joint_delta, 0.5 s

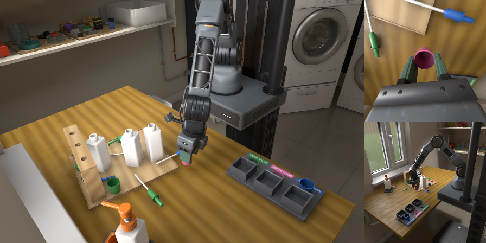R joints -31 36 109 -17 39 114, 441 192 93, 5 -18 -98, -94 -35 2, 39. Torso joints 535. Base. Camera 849 693 647, -51 -66 -55, -77 64 -5

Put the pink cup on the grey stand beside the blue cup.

R302429579482439331498 B500500500
